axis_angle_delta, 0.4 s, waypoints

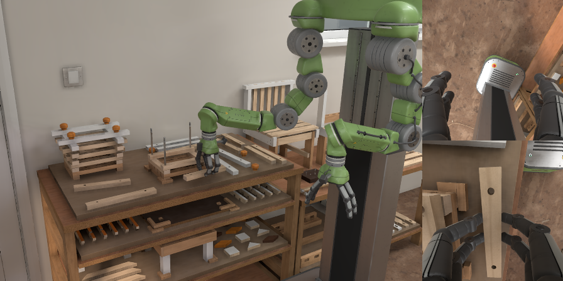R 428 -350 67, 1 -7 -100, -8 99 -7, 22, tips 19 -19 146, 18 19 146, -18 19 146, -18 -19 146. L 265 190 110, 0 0 -100, 34 -94 0, 126, tips 18 74 147, 18 -74 147, -18 -74 147, -18 74 147. Base. Camera 1238 1080 770, -47 -82 -33, -87 50 1

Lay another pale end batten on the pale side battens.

right position: 7.6 -2.5 11.6; rotation: 0.03 0.02 1.00 25.1; gripper: 0.7; thumb: 0.0 1.9 -0.8; index: 0.0 -2.7 -1.3; middle: 0.0 -2.8 -1.3; ring: 0.0 2.9 -1.4
left position: 0.0 0.0 0.0; rotation: 0.49 -0.87 0.00 0.1
base: 0.0 0.0 0.0
